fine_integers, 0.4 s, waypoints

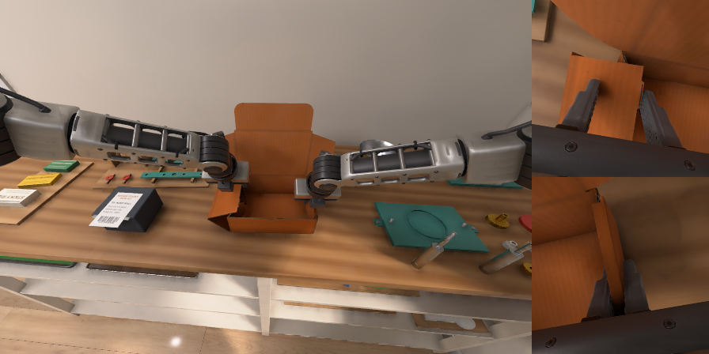R 508 -134 40, 43 -2 -90, -3 -100 1, 9. L 530 91 89, 51 -5 -86, -6 -100 2, 46. Base. Head 0 42. Camera 119 -2 483, 74 0 -67, 0 -100 0
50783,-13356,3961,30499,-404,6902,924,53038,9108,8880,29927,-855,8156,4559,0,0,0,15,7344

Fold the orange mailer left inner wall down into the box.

51024,-13305,3768,30642,-345,6768,723,53454,9277,9022,28778,-1073,7613,5084,11,3,1,10,7342
